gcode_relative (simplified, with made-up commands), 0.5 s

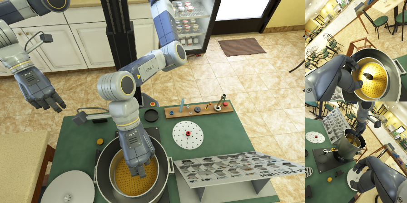R 482 -187 367, 0 0 -100, 81 58 0, 28, tips 15 25 124, 23 69 126, 6 68 126, -10 40 66, -21 39 60. L 691 66 324, 1 0 -100, -96 -27 -1, 37, tips 15 -21 124, 24 -73 126, 7 -72 125, -10 -40 66, -21 -39 59. Base. Camera 830 113 807, -59 4 -81, 10 100 -2

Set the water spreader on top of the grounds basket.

T1 G91 G1 X0.0 Y0.0 Z0.0 A0.0 B0.0 C0.0 S28.8
T2 G91 G1 X-54.0 Y68.5 Z25.1 A0.0 B0.0 C0.0 S37.1
